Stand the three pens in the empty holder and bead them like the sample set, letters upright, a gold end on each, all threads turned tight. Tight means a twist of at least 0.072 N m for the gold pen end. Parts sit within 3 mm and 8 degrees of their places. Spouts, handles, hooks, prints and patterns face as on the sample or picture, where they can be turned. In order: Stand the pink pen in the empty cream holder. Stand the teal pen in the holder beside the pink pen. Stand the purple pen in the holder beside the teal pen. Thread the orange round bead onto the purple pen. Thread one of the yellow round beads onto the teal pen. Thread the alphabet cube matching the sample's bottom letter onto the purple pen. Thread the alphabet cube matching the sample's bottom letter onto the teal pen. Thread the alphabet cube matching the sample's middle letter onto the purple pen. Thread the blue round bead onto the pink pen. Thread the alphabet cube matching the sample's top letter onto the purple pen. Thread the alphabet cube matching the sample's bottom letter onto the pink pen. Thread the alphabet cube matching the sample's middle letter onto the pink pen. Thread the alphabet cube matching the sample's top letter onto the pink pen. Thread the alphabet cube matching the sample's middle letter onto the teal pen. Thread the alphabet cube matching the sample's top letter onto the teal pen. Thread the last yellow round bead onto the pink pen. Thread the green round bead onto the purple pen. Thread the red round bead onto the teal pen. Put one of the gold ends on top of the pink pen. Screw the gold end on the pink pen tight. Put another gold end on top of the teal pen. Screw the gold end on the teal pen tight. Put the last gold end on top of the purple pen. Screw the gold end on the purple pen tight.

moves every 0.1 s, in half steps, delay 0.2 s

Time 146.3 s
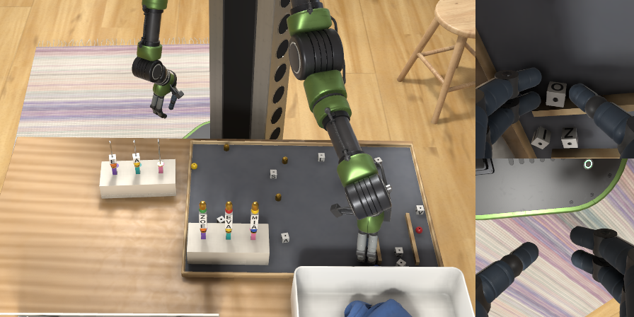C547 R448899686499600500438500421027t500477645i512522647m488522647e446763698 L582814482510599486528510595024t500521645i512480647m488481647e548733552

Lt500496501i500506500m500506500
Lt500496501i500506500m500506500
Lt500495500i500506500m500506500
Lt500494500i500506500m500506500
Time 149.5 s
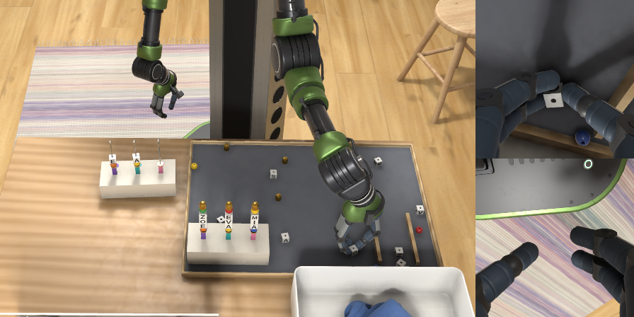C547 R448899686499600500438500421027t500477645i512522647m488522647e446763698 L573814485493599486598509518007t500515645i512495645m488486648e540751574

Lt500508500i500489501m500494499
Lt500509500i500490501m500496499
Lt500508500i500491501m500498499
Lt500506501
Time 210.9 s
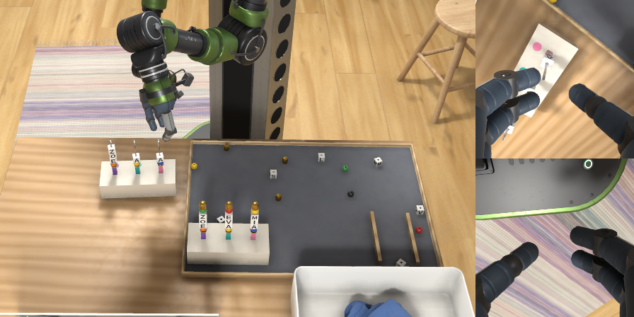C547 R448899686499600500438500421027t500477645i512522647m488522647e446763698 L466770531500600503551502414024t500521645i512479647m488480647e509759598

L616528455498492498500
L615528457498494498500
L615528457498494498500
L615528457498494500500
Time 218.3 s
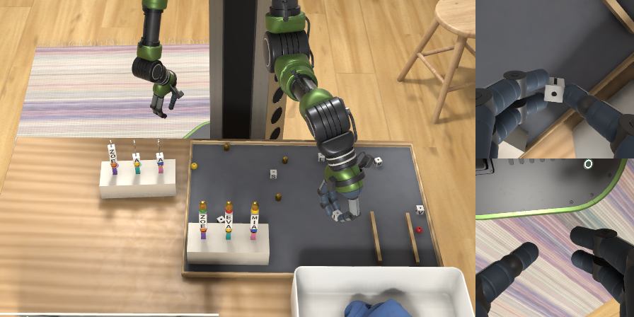C547 R448899686499600500438500421027t500477645i512522647m488522647e446763698 L560790491501600500559499419010t500514645i512487646m488487646e535758588

L386480548500514500500
L385482550502514500500
L385482550502514500500
L385482550502512502500
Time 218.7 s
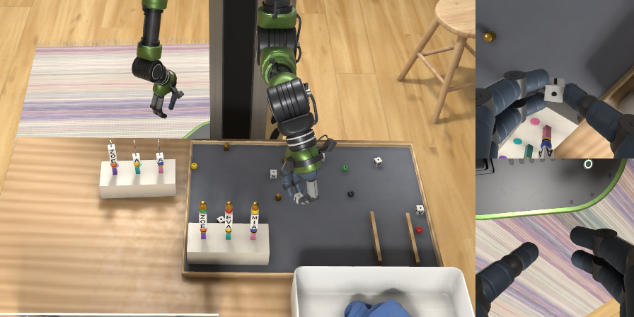C547 R448899686499600500438500421027t500477645i512522647m488522647e446763698 L539786500501600499551499414010t500514645i512487646m488487646e529760597

L384480547500514502500
L386482548500514502500
L386480548502514502500
L386480548502514500500
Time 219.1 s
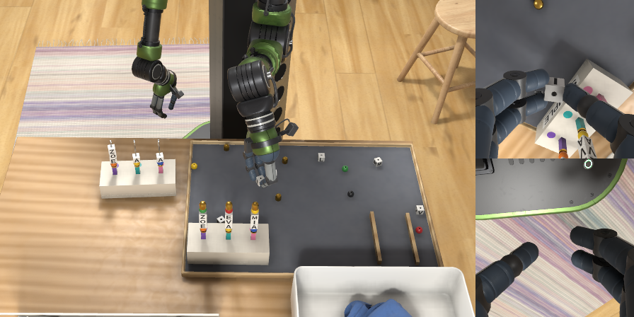C547 R448899686499600500438500421027t500477645i512522647m488522647e446763698 L518783508501600499544499410010t500514645i512487646m488487646e526762603

L386482548502514500500
L386482548500514500500
L386480548500514502500
L385480550502514502500
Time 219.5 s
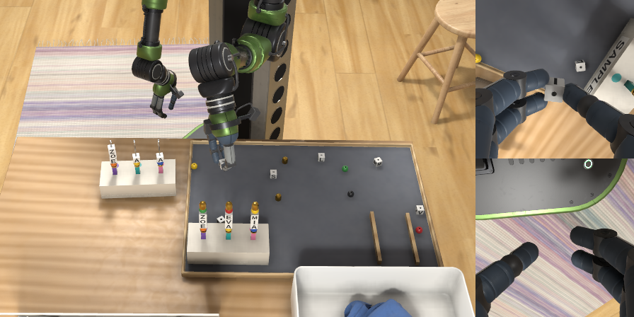C547 R448899686499600500438500421027t500477645i512522647m488522647e446763698 L497779517501600500536499407010t500514645i512487646m488487646e523762604

L386480548502514502500
L390482546502512500500
L399484542500512500500
L419488534500510502500
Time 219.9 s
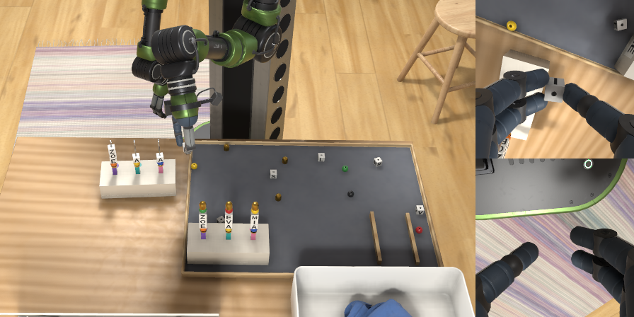C547 R448899686499600500438500421027t500477645i512522647m488522647e446763698 L476775526501600500527499404010t500514645i512487646m488487646e517761604

L444492525
L470496514502504502500
hold
hold
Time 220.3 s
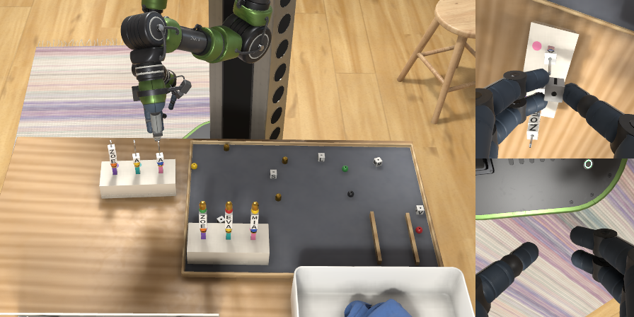C547 R448899686499600500438500421027t500477645i512522647m488522647e446763698 L460773533501600499521499402010t500514645i512487646m488487646e511760602

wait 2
L502500502
L504502503
L505504503
L510506502
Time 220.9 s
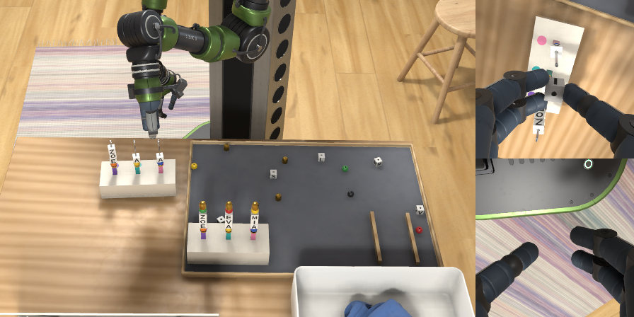C547 R448899686499600500438500421027t500477645i512522647m488522647e446763698 L459772533500600500520500402010t500514645i512487646m488487646e510760602

L510508502
L512508502
L512508502
L510508502
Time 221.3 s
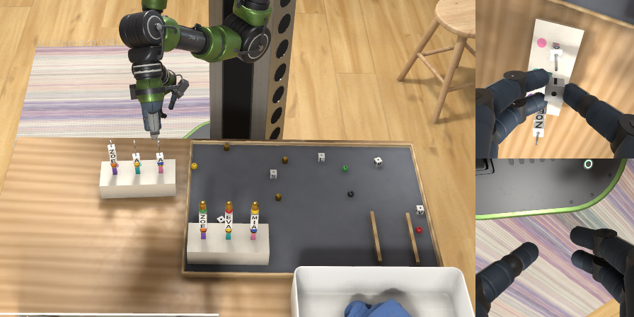C547 R448899686499600500438500421027t500477645i512522647m488522647e446763698 L460773533500600500520500402010t500514645i512487646m488487646e511760602

L510510502
L508510502500498500500
L505512503
L502512502
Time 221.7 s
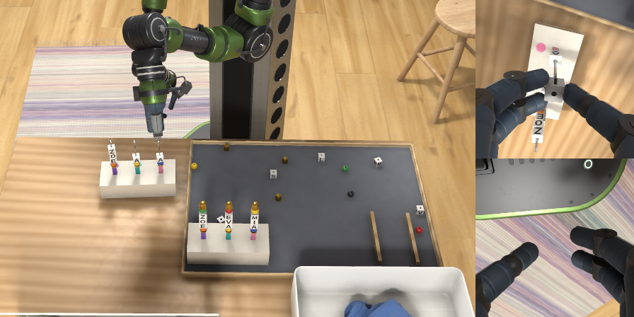C547 R448899686499600500438500421027t500477645i512522647m488522647e446763698 L461774534500600500520500402010t500514645i512487646m488487646e513760603

L502510502
L502510500
L502510500
hold
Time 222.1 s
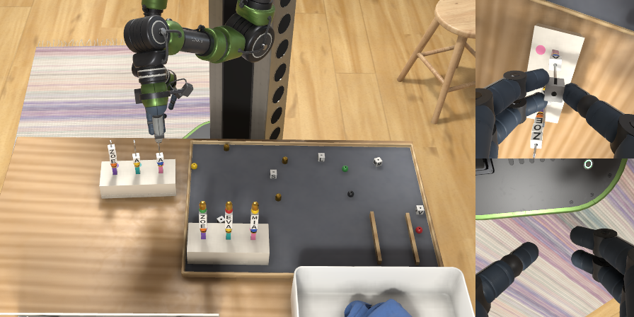C547 R448899686499600500438500421027t500477645i512522647m488522647e446763698 L462776534500600500521500402010t500514645i512487646m488487646e514761604

L502506502
hold
L502502502
hold
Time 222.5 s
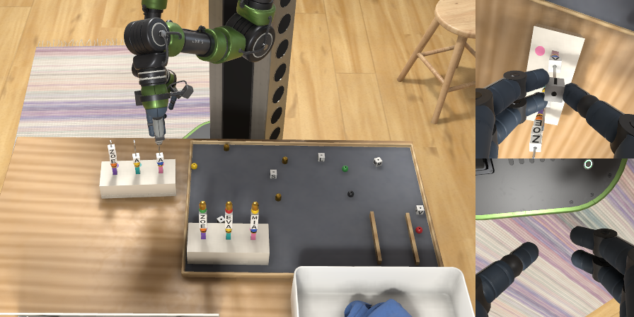C547 R448899686499600500438500421027t500477645i512522647m488522647e446763698 L462777534500600500521500402010t500514645i512487646m488487646e514761604

hold
hold
hold
L502502500
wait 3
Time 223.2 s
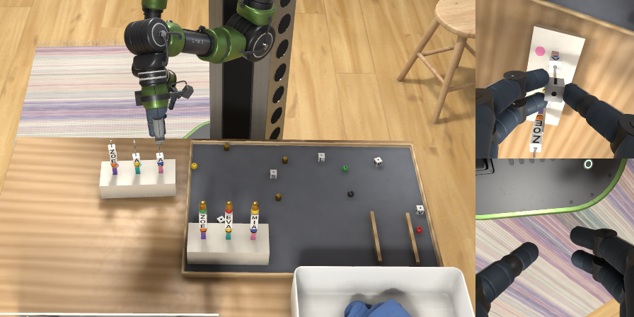C547 R448899686499600500438500421027t500477645i512522647m488522647e446763698 L462778534500600500521500402010t500514645i512487646m488487646e514761605

L502518500
L502534500
L502548502
L502550502
L502544502
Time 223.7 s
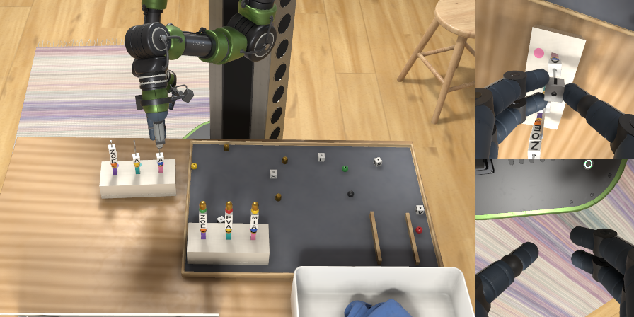C547 R448899686499600500438500421027t500477645i512522647m488522647e446763698 L462781534500600500521500402010t500514645i512487646m488487646e515761605

L502534502t500495498i500505498m500505498
L502520500t500498499i500502499m500502499
L500510500t500501500i500499500m500499500
Lt500502500i500498500m500498500
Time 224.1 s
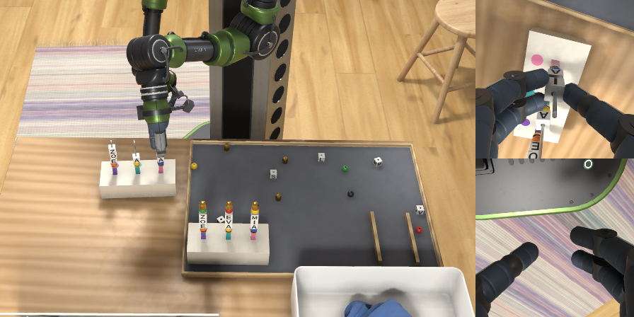C547 R448899686499600500438500421027t500477645i512522647m488522647e446763698 L462789534500600500521500402011t500514645i512487646m488487646e517762607

Lt500503500i500497500m500497500
Lt500504500i500496500m500496500
Lt500504500i500495500m500495500
Lt500503500
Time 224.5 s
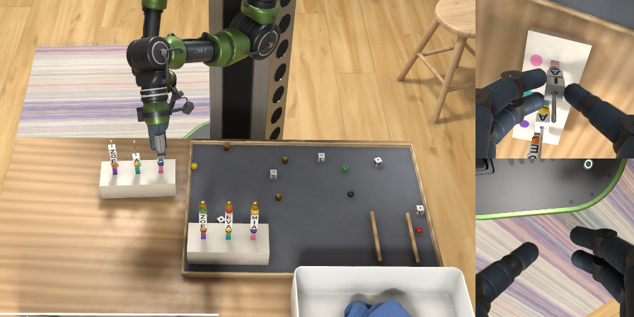C547 R448899686499600500438500421027t500477645i512522647m488522647e446763698 L462789534500600500521500402016t500517645i512484646m488484646e517762608

Lt500502500
hold
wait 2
L502486502
L502466502
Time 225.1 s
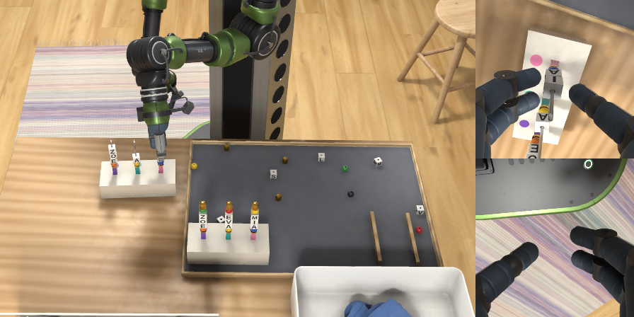C547 R448899686499600500438500421027t500477645i512522647m488522647e446763698 L462789534500600500521500402024t500521645i512480646m488480647e517762608

L502440500
L506428501
L531440507500490500500
L561464511500480500500
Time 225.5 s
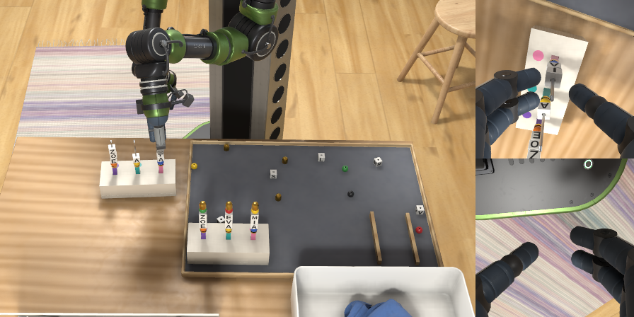C547 R448899686499600500438500421027t500477645i512522647m488522647e446763698 L462782533500600500521500402024t500521645i512480646m488480647e516761606

L595486516500468498500
L617496518500462498500
L627502520500458498500
L628504523500458500500
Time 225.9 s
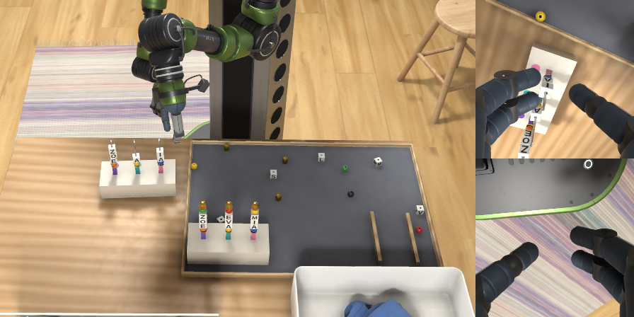C547 R448899686499600500438500421027t500477645i512522647m488522647e446763698 L474775535500600500534500406024t500521645i512480646m488480647e518762607

L628504521500456500500
L630504521500456498500
L628504521500456498500
L628504523500458498500
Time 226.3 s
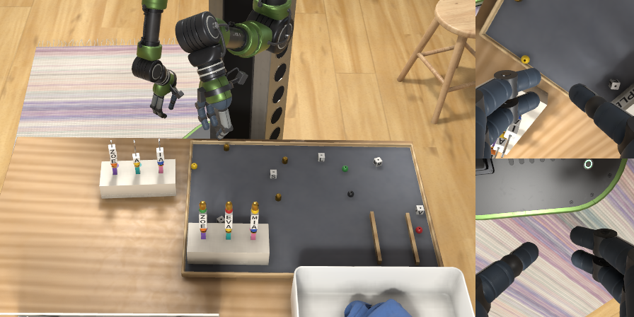C547 R448899686499600500438500421027t500477645i512522647m488522647e446763698 L497775538499600500558500419024t500521645i512480646m488480647e527763615

L628504523500456498500
L630504521498456498500
L631502519498456498500
L628504521500458498500
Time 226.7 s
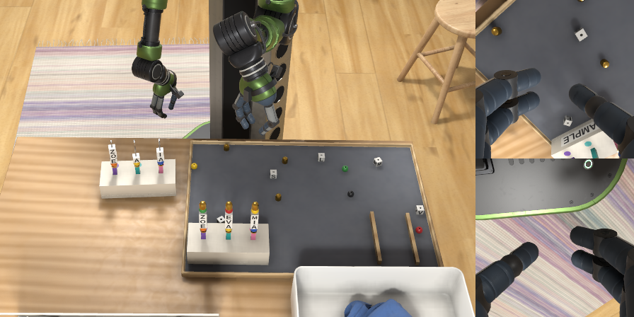C547 R448899686499600500438500421027t500477645i512522647m488522647e446763698 L521776542499600500578501438024t500521645i512480646m488480647e531763623

L628504521500458498500
L628504521500456498500
L629504519500456498500
L631504519500456498500
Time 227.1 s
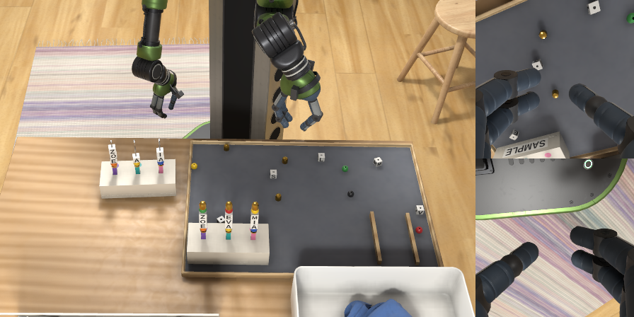C547 R448899686499600500438500421027t500477645i512522647m488522647e446763698 L544776545499600500592501461024t500521645i512480646m488480647e530763628

L631504519500458498500
L631506519500458498500
L629514519500456498500
L625528518501456496500
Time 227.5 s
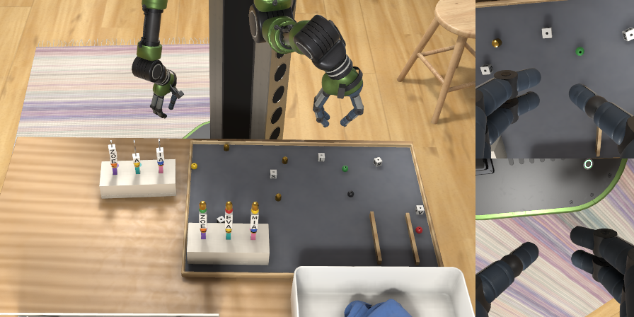C547 R448899686499600500438500421027t500477645i512522647m488522647e446763698 L567776548499600500599501487024t500521645i512480646m488480647e528763624

L613552516501456496500
L597576514500458498500
L571594511500458498500
L547604508500462498500
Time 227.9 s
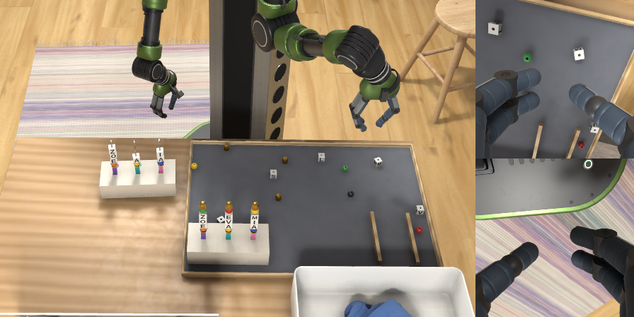C547 R448899686499600500438500421027t500477645i512522647m488522647e446763698 L589782551499600500599501515024t500521645i512480646m488480647e531763617

L524590503498472498500
L510568502498482498500
L502538500
hold
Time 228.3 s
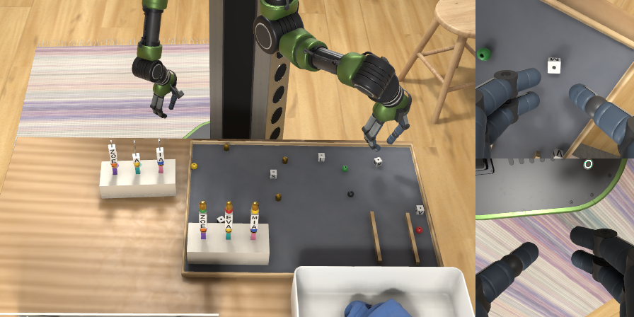C547 R448899686499600500438500421027t500477645i512522647m488522647e446763698 L597799552500600500593500536024t500521645i512480646m488480647e532763615

hold
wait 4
L498502502
hold
hold
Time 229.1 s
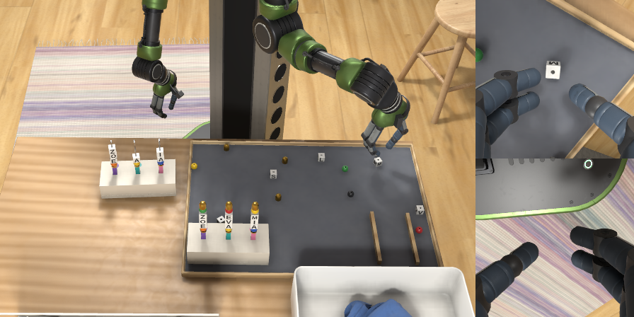C547 R448899686499600500438500421027t500477645i512522647m488522647e446763698 L597802552500600500593500538024t500521645i512480646m488480647e532763615

hold
L500514502500498500500
L500528502
L498546502502498500500
L498554500502498500500
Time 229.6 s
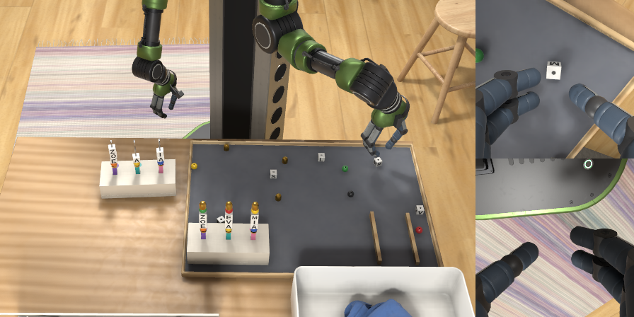C547 R448899686499600500438500421027t500477645i512522647m488522647e446763698 L597803552500600500592500538024t500521645i512480646m488480647e532763616

L498550500
L500538500
L500522502
hold
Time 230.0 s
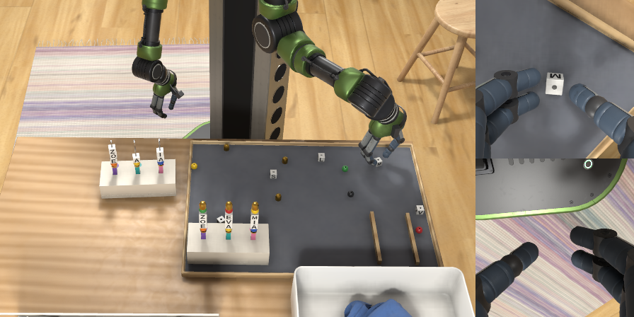C547 R448899686499600500438500421027t500477645i512522647m488522647e446763698 L597811552500600501592500539024t500521645i512480646m488480647e532763616

hold
Lt500497500i500504500m500504500
Lt500496500i500505500m500505500
hold
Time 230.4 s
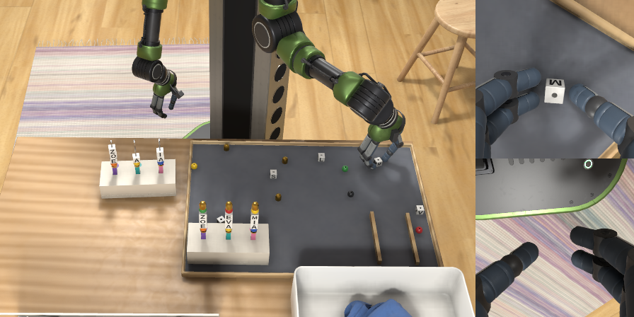C547 R448899686499600500438500421027t500477645i512522647m488522647e446763698 L597814552500600501592500539024t500521645i512480646m488480647e532763616

Lt500496500i500505500m500505500
Lt500496500i500505500m500505500
Lt500496500i500505500m500505500
Lt500501500i500505500m500501500
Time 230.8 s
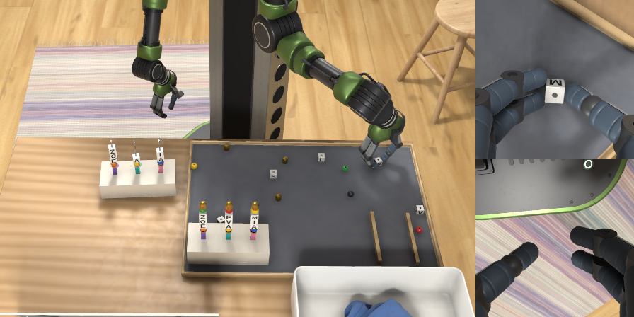C547 R448899686499600500438500421027t500477645i512522647m488522647e446763698 L597814552500600501592500539014t500517645i512485647m488485647e532763616

Lt500498499i500502499m500502499
Lt500494498i500503498m500504498
Lt500491497i500503498m500505498
Lt500494498m500504499
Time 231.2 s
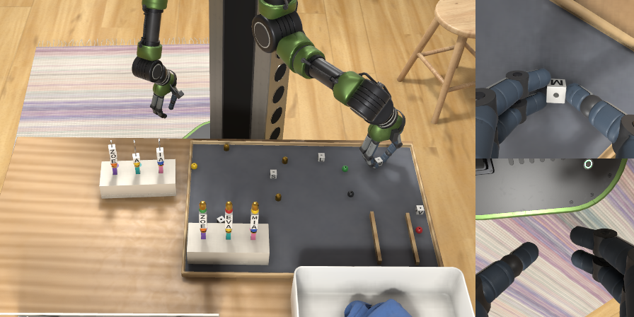C547 R448899686499600500438500421027t500477645i512522647m488522647e446763698 L597814552500600501592500539012t500517645i512488647m488487647e532763616

Lt500495498i500504499m500505498
Lm500506498
Lm500507498
hold
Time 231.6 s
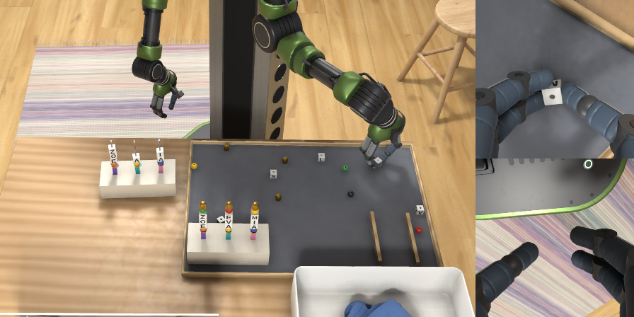C547 R448899686499600500438500421027t500477645i512522647m488522647e446763698 L597814552500600501592500539008t500514645i512490646m488486647e532763616

hold
L500484500
L500464502500502500500
L498432500500514500500
L494408501500528500500
L482390498500540500500
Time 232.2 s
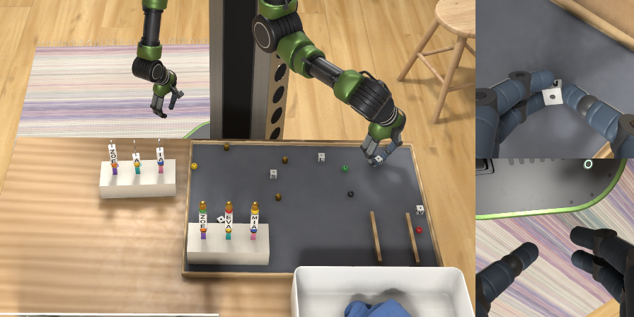C547 R448899686499600500438500421027t500477645i512522647m488522647e446763698 L597811552500600501592500539008t500514645i512491646m488487647e532763616

L465386499500544500500
L442394494500546500500t500495498m500508497
L424406490500544502500t500494498i500502499
L405426486500544502500t500493498
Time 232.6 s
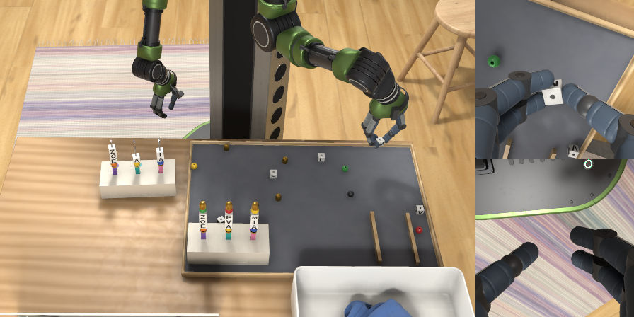C547 R448899686499600500438500421027t500477645i512522647m488522647e446763698 L594793552500600500598499519008t500514645i512491646m488487647e531763617

L391446485500544502500m500509496
L381466483500546500500i500502499
L377478482500546500500
L375488482500546502500
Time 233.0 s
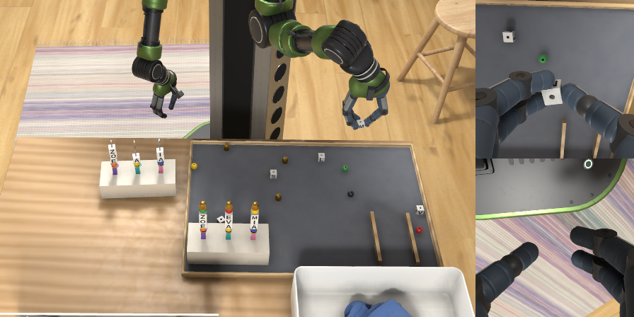C547 R448899686499600500438500421027t500477645i512522647m488522647e446763698 L578778550500600500600500491007t500513645i512491645m488487647e529763621

L375492482500544502500
L375494482500544502500
L375496482500544502500
L373496482499544504500
